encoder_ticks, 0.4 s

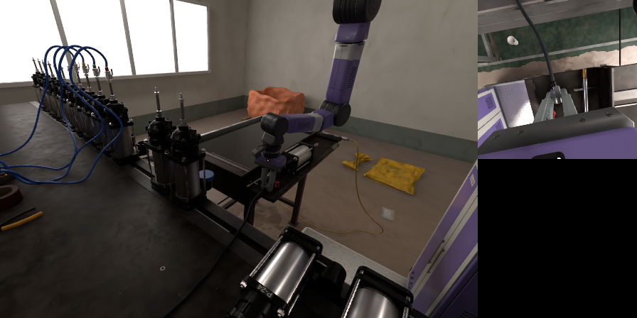R joints -79 -11 6 106 1 -96 -20, 405 293 29, 0 0 -100, 100 7 0, 20. Torso joints 597. Camera 32 948 527, 56 -70 -45, -77 -64 4
1147,1927,2114,3259,2060,957,1818,20,597

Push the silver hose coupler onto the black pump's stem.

1157,1940,2107,3352,2066,865,1823,0,597
